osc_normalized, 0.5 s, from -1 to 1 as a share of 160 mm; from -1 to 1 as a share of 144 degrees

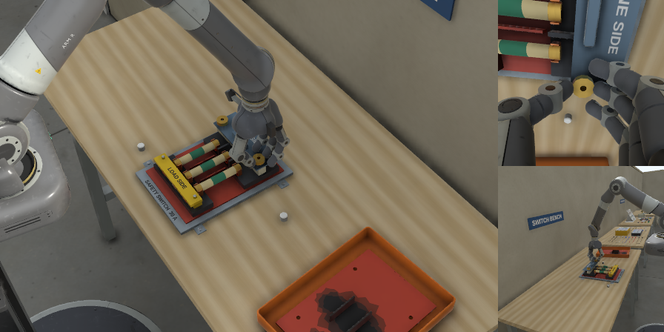R 606 8 954, 0 0 -100, 98 21 0, 24, tips 0 -22 175, 30 18 177, 0 26 178, -30 18 177. Base. Camera 136 -1093 2293, 25 61 -75, 91 -42 -4

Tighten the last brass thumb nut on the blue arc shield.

[0.006, 0.010, -0.001, 0.001, 0.001, -0.446, 0.88, 0.000, 0.000, 0.000, 0.000, 0.000, 0.000, 0.000, 0.000, 0.000, 0.000, 0.000, 0.000, 0.000, 0.000, 0.000]
